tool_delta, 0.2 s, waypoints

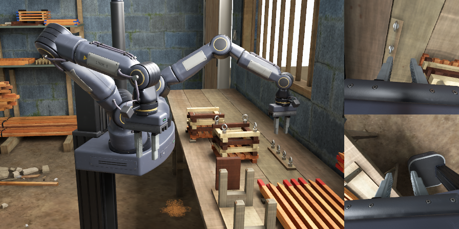R -74 388 988, 0 100 0, -91 0 41, 38. L 474 514 1574, -1 100 0, -97 -1 -24, 35. Base. Camera 670, 0 27 96, 100 1 0

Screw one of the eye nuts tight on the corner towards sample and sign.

R500500500 L531487536501499510500 B500500500
